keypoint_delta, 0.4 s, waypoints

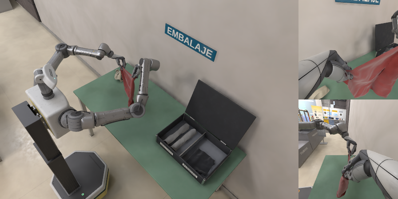R -89 1149 1266, -45 88 -16, -33 0 94, 0, tips 18 50 134, 30 55 136, 6 54 137, -11 51 132. L -202 1243 1468, 25 86 -44, -88 1 -48, 0, tips 18 -46 135, 26 -56 136, 6 -53 135, -11 -52 132. Base. Camera 1603, 2 75 67, 100 -2 0

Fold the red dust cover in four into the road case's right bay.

R505512492510507507511507507t503526487i491484493m500489494 L494462503481518533481518533t503470485i495520491m500508496r500499500
